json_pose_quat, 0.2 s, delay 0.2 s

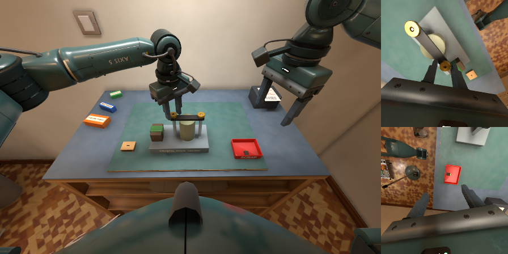R 390 -218 254, 0 1 -100, 94 34 0, 80. L 485 48 165, 0 0 -100, -63 78 0, 33. Base. Head -1 46. Camera 110 -2 489, 69 -2 -72, -2 -100 0
{"right": {"position": [0.390, -0.218, 0.254], "rotation": [0.003, -0.574, -0.819, -0.001], "gripper": 0.080}, "left": {"position": [0.485, 0.048, 0.165], "rotation": [0.001, 0.332, -0.943, 0.002], "gripper": 0.033}, "base": [0.000, 0.000, 0.000], "head": [-0.023, 0.808]}

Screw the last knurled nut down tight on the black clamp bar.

{"right": {"rotation": [0.004, -0.574, -0.819, -0.002]}, "left": {"rotation": [0.003, 0.736, -0.677, -0.001]}}
